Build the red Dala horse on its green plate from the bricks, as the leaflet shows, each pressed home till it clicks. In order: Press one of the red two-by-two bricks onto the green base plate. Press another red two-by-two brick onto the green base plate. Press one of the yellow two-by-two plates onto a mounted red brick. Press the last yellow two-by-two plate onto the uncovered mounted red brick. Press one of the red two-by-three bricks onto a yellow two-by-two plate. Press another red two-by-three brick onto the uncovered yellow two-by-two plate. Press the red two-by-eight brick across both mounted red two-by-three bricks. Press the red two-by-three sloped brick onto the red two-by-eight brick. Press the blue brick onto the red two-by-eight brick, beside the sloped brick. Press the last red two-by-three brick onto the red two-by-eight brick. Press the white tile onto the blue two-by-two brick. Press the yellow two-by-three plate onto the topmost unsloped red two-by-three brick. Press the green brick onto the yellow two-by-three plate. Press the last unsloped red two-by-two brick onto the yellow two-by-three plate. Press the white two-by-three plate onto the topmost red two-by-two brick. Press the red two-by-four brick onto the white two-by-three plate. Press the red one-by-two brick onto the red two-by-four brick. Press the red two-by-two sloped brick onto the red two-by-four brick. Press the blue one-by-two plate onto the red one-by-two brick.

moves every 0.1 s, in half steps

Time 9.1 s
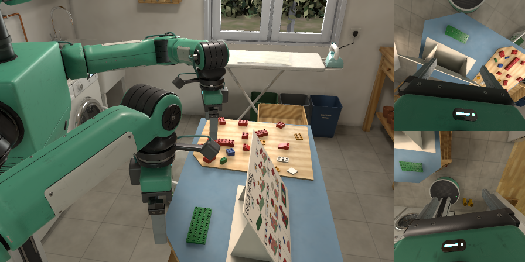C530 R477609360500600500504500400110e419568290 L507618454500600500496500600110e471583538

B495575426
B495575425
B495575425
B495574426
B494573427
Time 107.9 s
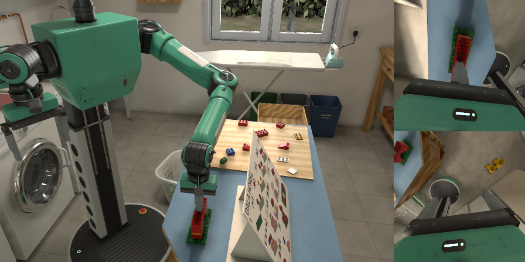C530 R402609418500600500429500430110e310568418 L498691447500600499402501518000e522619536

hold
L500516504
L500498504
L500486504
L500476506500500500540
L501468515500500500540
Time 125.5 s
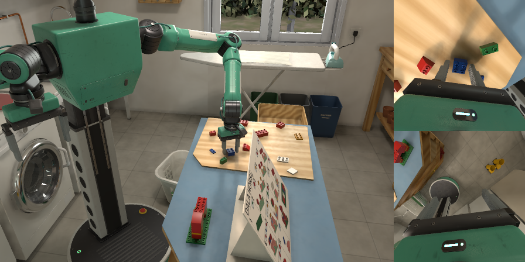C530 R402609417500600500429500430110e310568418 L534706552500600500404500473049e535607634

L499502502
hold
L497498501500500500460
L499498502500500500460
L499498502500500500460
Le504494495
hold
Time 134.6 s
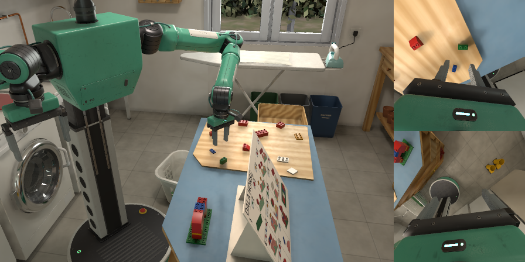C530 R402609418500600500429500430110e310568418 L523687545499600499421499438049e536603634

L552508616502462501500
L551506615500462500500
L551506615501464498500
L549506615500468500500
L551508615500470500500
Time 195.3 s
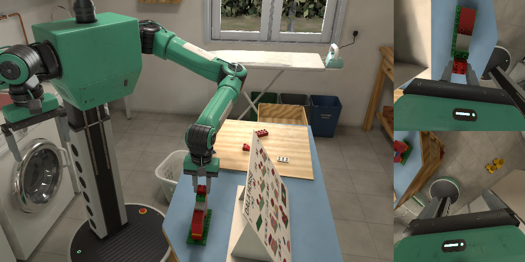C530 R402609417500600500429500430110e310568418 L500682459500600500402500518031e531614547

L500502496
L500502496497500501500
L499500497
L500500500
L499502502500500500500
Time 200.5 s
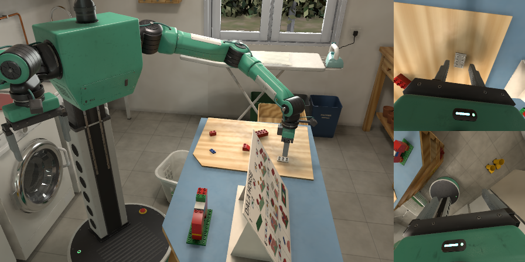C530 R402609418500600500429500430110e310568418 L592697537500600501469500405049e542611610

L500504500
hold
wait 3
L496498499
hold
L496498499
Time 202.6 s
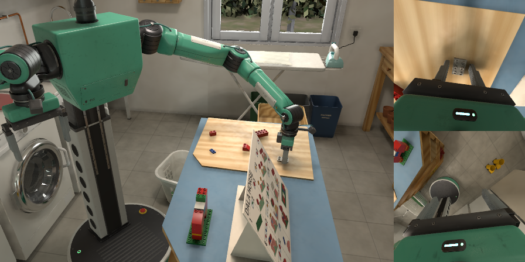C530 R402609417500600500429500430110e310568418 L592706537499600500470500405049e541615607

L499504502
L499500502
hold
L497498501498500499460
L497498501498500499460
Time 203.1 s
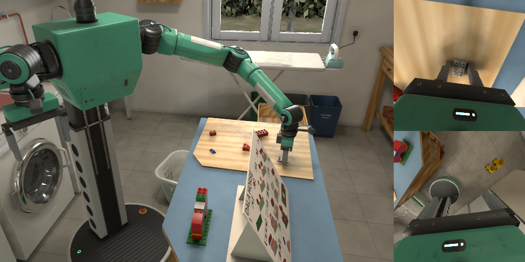C530 R402609417500600500429500430110e310568418 L592707537500600499470499405033e541615607

L499498502501500498460
L499498502501500498490
L497498501500500500490
L497498501500500500490
hold
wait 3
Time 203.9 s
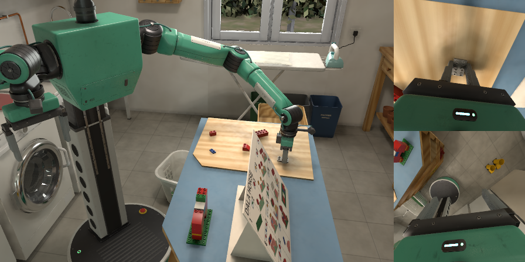C530 R402609417500600500429500430110e310568418 L592707537500600500470500405031e541615607

L499478502
L496458500
L478438500500502500500e504470523
L453430499500504500500e504462534
L417436499500512500500
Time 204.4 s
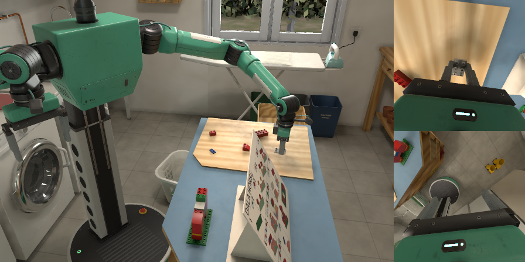C530 R402609418500600500429500430110e310568418 L585694537501600499467500405031e542609613

L386452497501522503500
L371464496501530503500
L367470495499536502500
L365474494499540502500
L365474496501542503500
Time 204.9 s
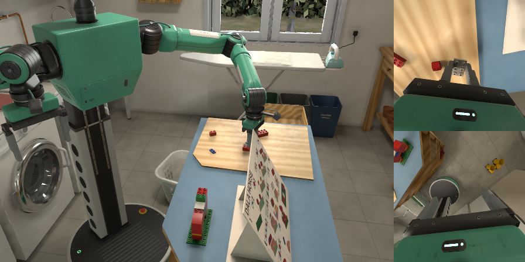C530 R402609417500600500429500430110e310568418 L551685535501600499440500420031e540604625

L365474496501544503500
L365474494499548502500e502498494
L369474485500550500500e508502473
L375474468500550500500e513512447
L395474437501548503500e521520412
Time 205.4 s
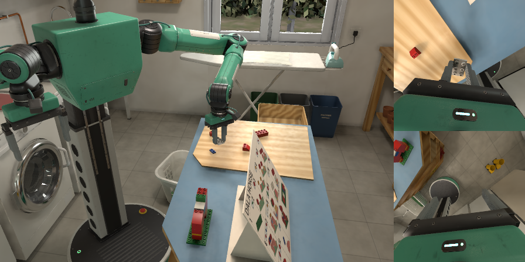C530 R402609418500600500429500430110e310568418 L517678530501600499411500454031e541605621

L422474406501548503500
L450478383502548501500
L471480372500546500500
L480480371497542501500
L482480371497540501500
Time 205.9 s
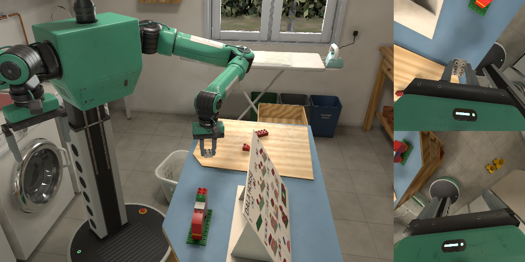C530 R402609417500600500429500430110e310568418 L506673497499600500400499494031e544609586

L482482371498536499500e481496369
L482488371498530499500e473492372
L482500378498524499500
L481514390498516499500
L487526416498508499500
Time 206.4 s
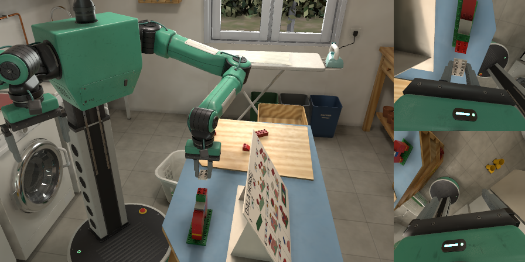C530 R402609417500600500429500430110e310568418 L501672467499600501401499517031e536609554

L491534443
L496528471
L500518489
L503508499
L501502503
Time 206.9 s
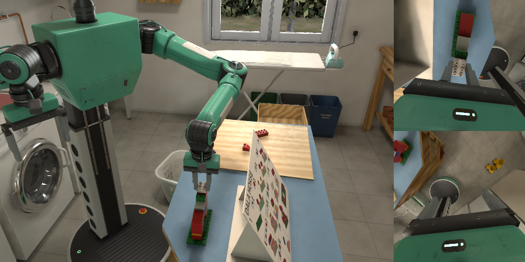C530 R402609417500600500429500430110e310568418 L500678458500600500402500518031e531612546

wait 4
L502498505
hold
hold
L500498504
hold
hold
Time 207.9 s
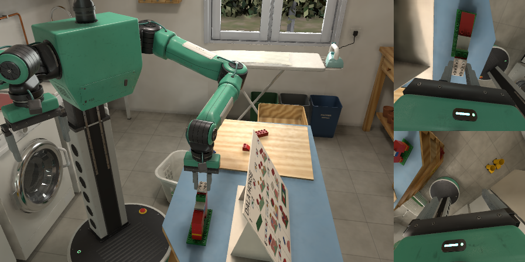C530 R402609417500600500429500430110e310568418 L501678458500600500402500518031e531612546

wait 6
L499500502
L497502501
L497502503
L499502504
L501502503
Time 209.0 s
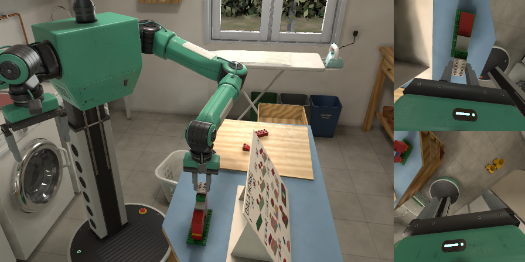C530 R402609417500600500429500430110e310568418 L500679458500600500402500518031e531612546

L501504503
L499506504
L499510504
L499514504
L499518504
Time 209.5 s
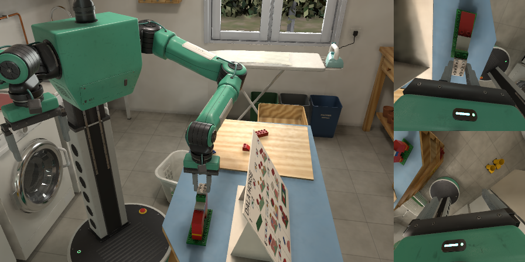C530 R402609417500600500429500430110e310568418 L500680458500600499402500518031e531613546

hold
L499514504
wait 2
L499508504
L499502504
L499500504
L499500504500500500518
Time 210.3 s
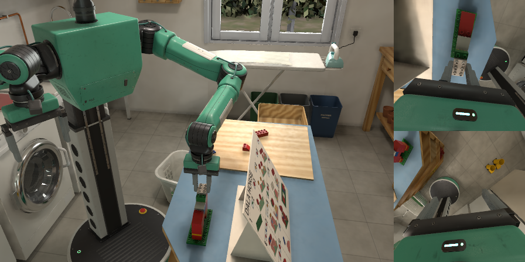C530 R402609417500600500429500430110e310568418 L500680458500600500402500518031e531613546

hold
L499498504
hold
L500494504
L502482507
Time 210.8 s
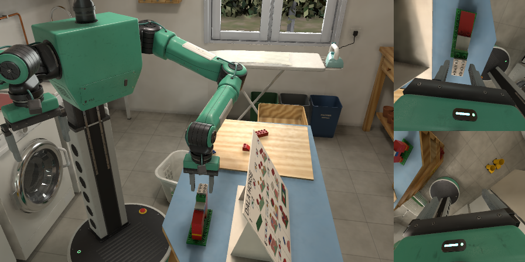C530 R402609417500600500429500430110e310568418 L500680458500600500402500518049e531613546

L503468516
L508470546
L513480578500502500500
L522492607500508500500
L527500621500514500500
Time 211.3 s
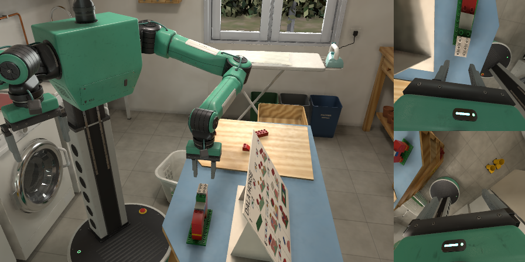C530 R402609417500600500429500430110e310568418 L503674473500600499402500520049e538610560

L530506625502520501500
L532508625502524501500
L534510624502526501500
L535510622502528501500
L540510622502530501500
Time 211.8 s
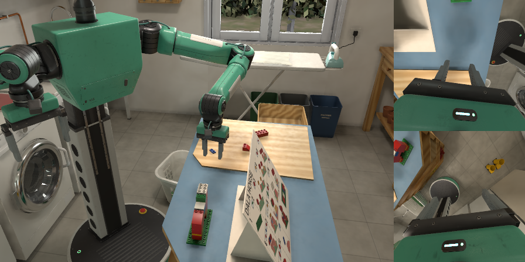C530 R402609417500600500429500430110e310568418 L512677506500600500409500541049e544607592

L547512618500530500500
L558514614500530500500e488472617
L564516608502532501500e482470609
L571516601502532501500e477470600
L576518599502532501500
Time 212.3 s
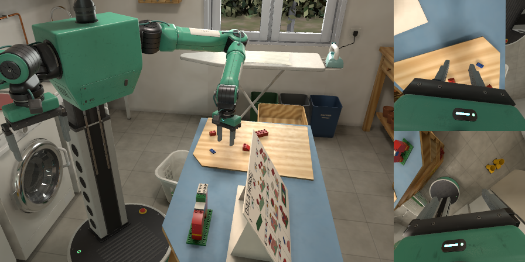C530 R402609417500600500429500430110e310568418 L529681535500600500425500566049e540600624

L577518597500532500500
L576518599500530500500
L576518599500530500500
L578518598500528500500
L579516596500526500500
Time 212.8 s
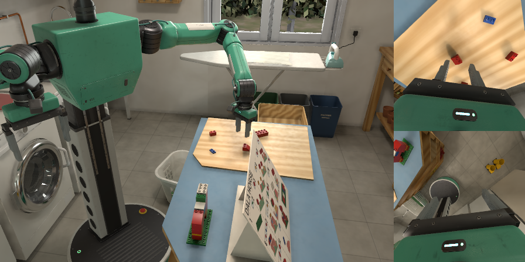C530 R402609418500600500429500430110e310568418 L548686559500600499444500583049e531594645

L577518595502522501500
L577520597502520501500
L574520594501516498500
L562524579
L546528560
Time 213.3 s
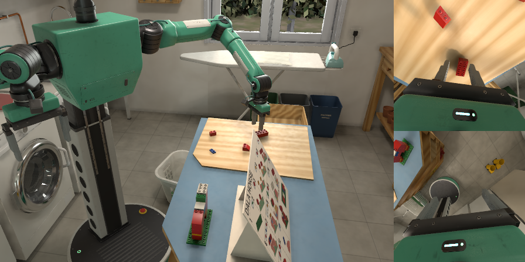C530 R402609418500600500429500430110e310568418 L570692586500600500459500591049e526591654

L527528536
L513524518
L502514505
L497502501500502500500
hold
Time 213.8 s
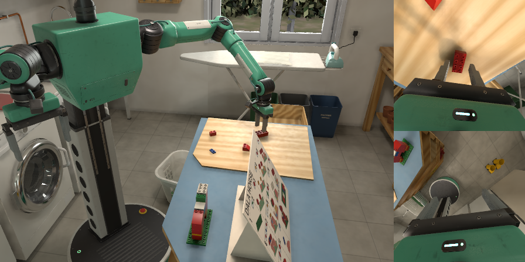C530 R403609418500600500429500430110e310568418 L574698591500600500460500592049e526592653

L497498501500500500500
hold
hold
L496498499
L497498497
hold
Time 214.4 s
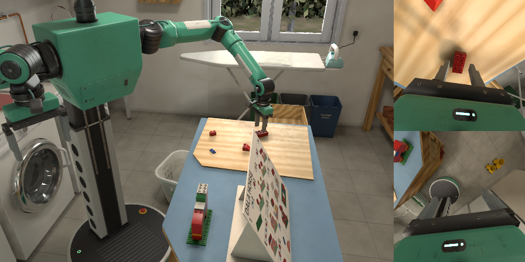C530 R402609418500600500429500430110e310568418 L574698590500600500460500592049e526592653

hold
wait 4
L497508501
L499520502
L500528500
L500528500
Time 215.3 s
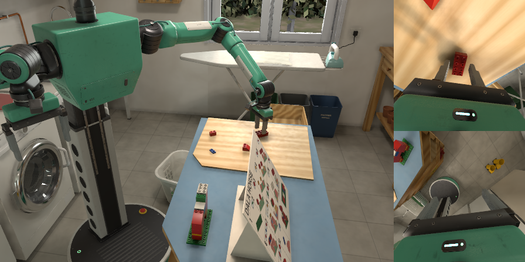C530 R402609418500600500429500430110e310568418 L574701590500600500460500592049e527593651

L497524501
L497518501e509504486
L497512501
L498504499
hold
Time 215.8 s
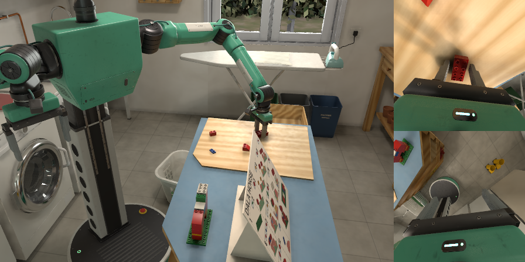C530 R402609418500600500429500430110e310568418 L574706590500600500460500592049e529594649

hold
L498498499500500500460
L498498499500500500460
L499498502500500500460
L499498502500500500490
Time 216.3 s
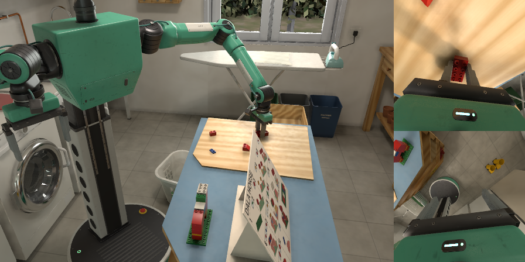C530 R402609418500600500429500430110e310568418 L574707590500600500460500592031e529595649

L497498501500500500490
L498498499501500498490
hold
L497498501500500500500
hold
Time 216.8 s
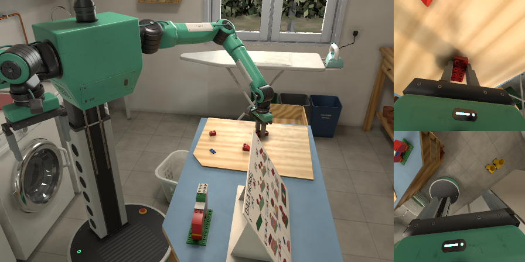C530 R402609418500600500429500430110e310568418 L574707590500600500460500592031e529595649

hold
hold
L498478499
L497458497
L487438484
L470430465500496500500
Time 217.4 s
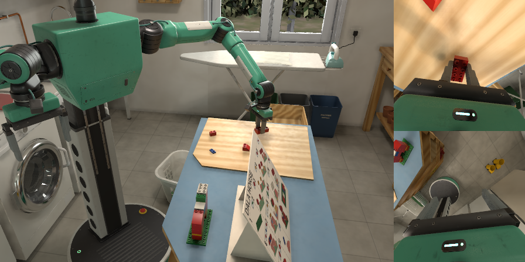C530 R403609418500600500429500430110e310568418 L573699589500600500460500592031e527592652

L450438434500484500500
L434452409500470500500
L426464395500462500500
L422470394500456500500
L420472395500450500500e534516444
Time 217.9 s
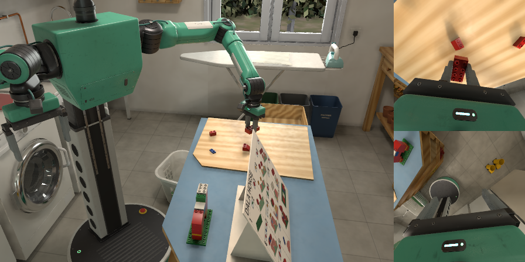C530 R402609417500600500429500430110e310568418 L556687565500600500436500577031e530593647

L419472397500446500500e537512435
L422470396498446499500
L422472396498448499500
L422472394500452500500
L422474394500454500500
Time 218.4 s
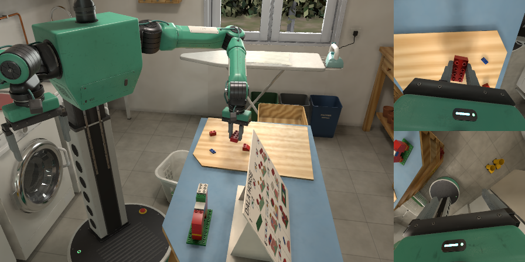C530 R402609418500600500429500430110e310568418 L535679537500600500408500539031e540599626

L422472394498462499500e528520391
L424472395498472499500e523516383
L427472393500484500500e517514376
L433474389e509512369
L441474384
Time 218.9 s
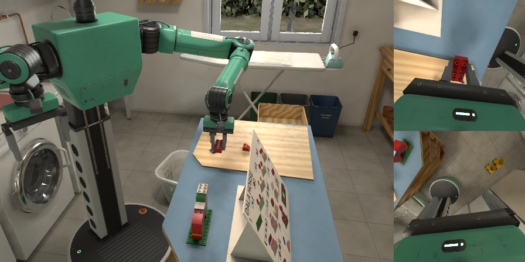C530 R402609417500600500429500430110e310568418 L516672507500600501402500518031e545603594

L448476382498500499500
L453480380
L459486378
L468498381
L474512392
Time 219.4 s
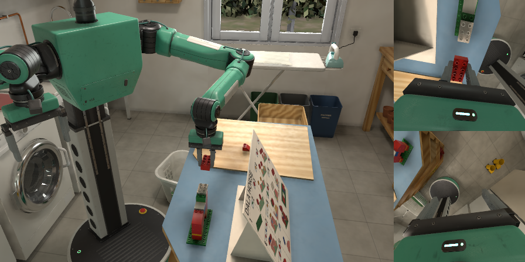C530 R402609417500600500429500430110e310568418 L504668478500600501402500518031e539605560

L482526416
L489534445
L496530471
L500518489
L502508501
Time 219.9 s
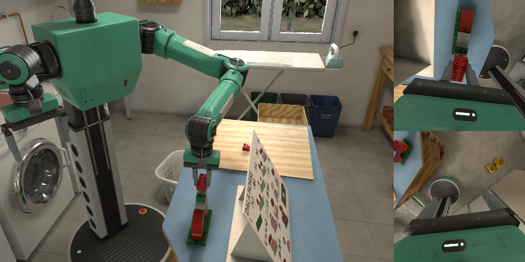C530 R402609417500600500429500430110e310568418 L501676460500600500402500518031e532609547

hold
hold
hold
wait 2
L502496505
hold
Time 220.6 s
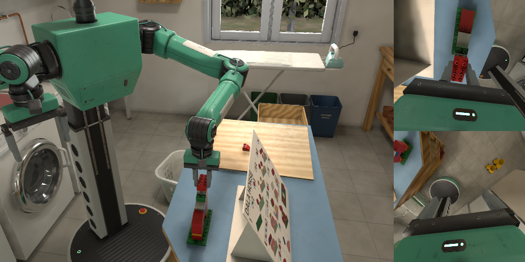C530 R402609417500600500429500430110e310568418 L501676460500600500402500518031e533609547

L500498504
hold
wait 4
L499500502498498499500
L498502499
L497502501498498499500
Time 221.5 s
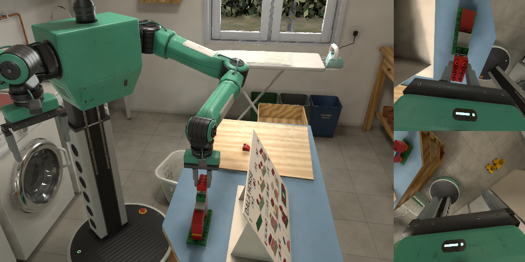C530 R402609417500600500429500430110e310568418 L501676460501600500401501517031e533610547

L499502502
L499502502
L499504502
L500506504
L500510504
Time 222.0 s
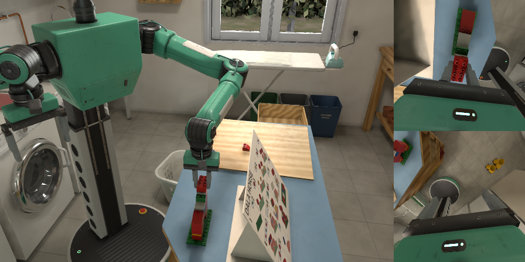C530 R402609417500600500429500430110e310568418 L501677460501600499401501516031e532610547

L500514504
L500518504
hold
hold
hold
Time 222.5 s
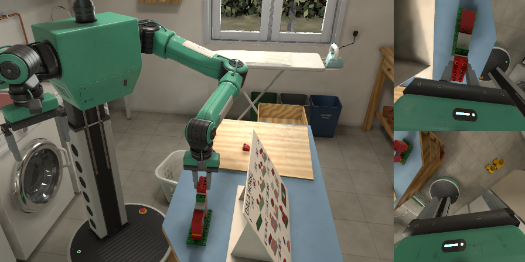C530 R402609417500600500429500430110e310568418 L501678460501600499401501517031e532611547

L500506504
L500500504
L500498504
L500498504499500502518
hold
hold
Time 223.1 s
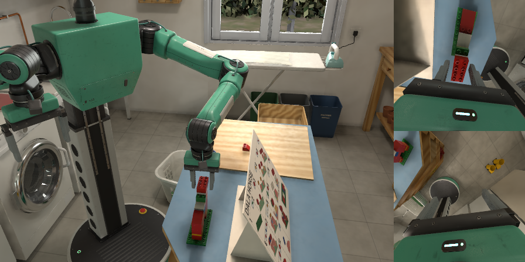C530 R402609417500600500429500430110e310568418 L501678460500600499401500517049e532611548

hold
L499494502
L499480504
L501464509
L506460534500498500500
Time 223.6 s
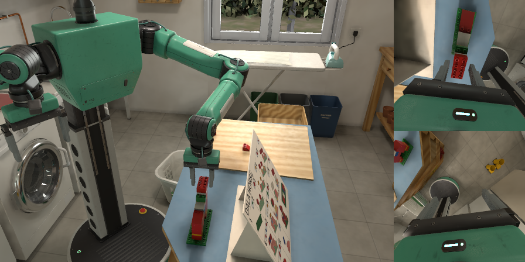C530 R402609417500600500429500430110e310568418 L501674460500600499401500517049e533609548

L511464566
L516480598500494500500
L519496618502490501500
L517510626502488501500e531496606
L515516625502486501500
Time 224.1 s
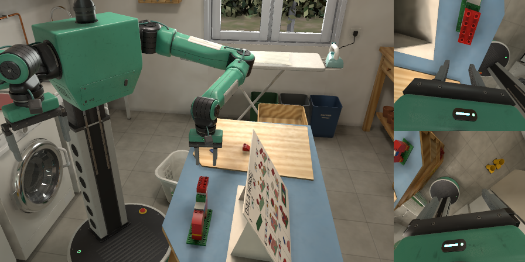C530 R402609417500600500429500430110e310568418 L505671485500600499401500510049e542606571

L513520625502486501500
L512522622500484500500
L511524624500482500500
L511524624502482501500
L511524624502482501500
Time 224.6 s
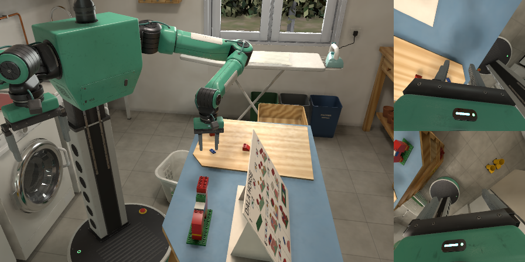C530 R402609417500600500429500430110e310568418 L508677518500600499400500495049e544606603

L509522623500482500500
L510522621499480502500
L510522621501482503500e466468618
L512524622502482501500
L512522622500484500500
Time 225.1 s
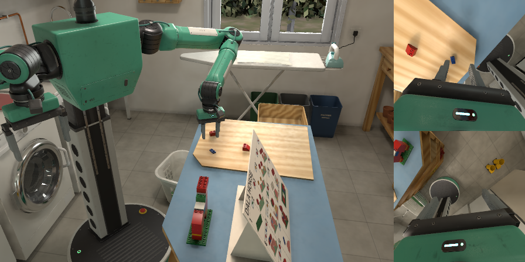C530 R402609418500600500429500430110e310568418 L511683547500600499402499479049e535600636

L510522621500486500500
L510522621502486501500
L510524621502488501500
L509526617500490500500
L508530599
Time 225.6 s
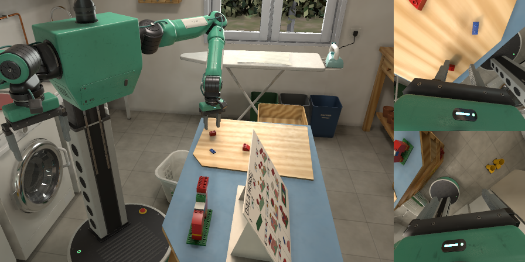C530 R402609418500600500429500430110e310568418 L515690583499600499406499466049e518586662

L506530575
L503530544
L501526520
L499516508
hold
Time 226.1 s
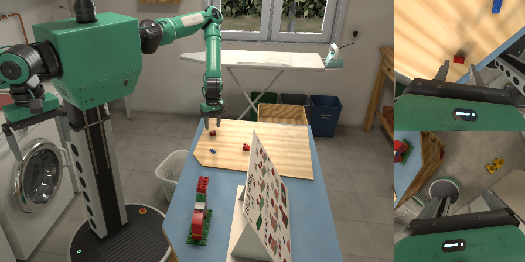C530 R402609417500600500429500430110e310568418 L516697594499600499406499465049e515583666

hold
hold
L498498499
hold
L498498495
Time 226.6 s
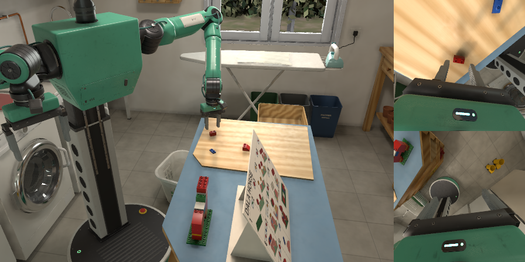C530 R402609418500600500429500430110e310568418 L516697594500600499406499465049e515583666

hold
hold
hold
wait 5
L499500504
hold
